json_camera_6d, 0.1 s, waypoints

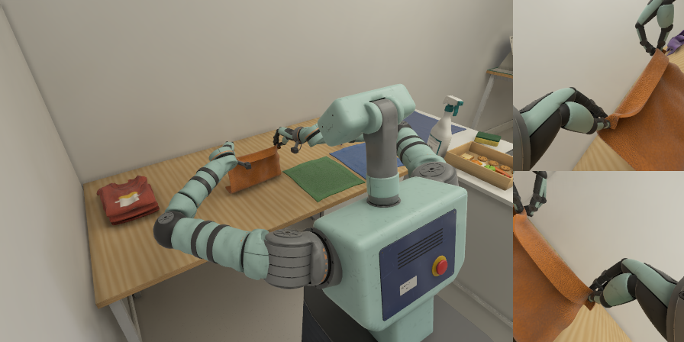R 84 -111 1222, -33 50 80, -59 -77 24, 0, tips 12 33 105, 18 44 105, 3 41 107. L -96 -51 1143, 1 40 91, 6 91 -40, 0, tips 15 -34 105, 18 -47 107, 3 -44 105. Base. Camera 1523, -4 -84 -55
{"right": {"position": [0.084, -0.111, 1.222], "rotation": [-0.737, 0.392, -0.551, -0.588, -0.774, 0.236], "gripper": 0.000, "thumb": [0.012, 0.033, 0.105], "index": [0.018, 0.044, 0.105], "middle": [0.003, 0.041, 0.107]}, "left": {"position": [-0.096, -0.051, 1.143], "rotation": [0.998, -0.060, 0.017, 0.062, 0.913, -0.404], "gripper": 0.000, "thumb": [0.015, -0.034, 0.105], "index": [0.018, -0.047, 0.107], "middle": [0.003, -0.044, 0.105]}, "base": [0.000, 0.000, 0.000]}

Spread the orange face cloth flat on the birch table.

{"right": {"position": [0.120, -0.044, 1.195], "rotation": [-0.762, 0.382, -0.523, -0.599, -0.723, 0.345], "gripper": 0.000, "thumb": [0.018, 0.068, 0.084], "index": [0.016, 0.023, 0.093], "middle": [0.005, 0.026, 0.097]}, "left": {"position": [-0.060, 0.010, 1.124], "rotation": [0.999, -0.044, -0.019, 0.028, 0.859, -0.511], "gripper": 0.000, "thumb": [0.018, -0.070, 0.084], "index": [0.016, -0.021, 0.092], "middle": [0.004, -0.034, 0.098]}, "base": [0.000, 0.000, 0.000]}
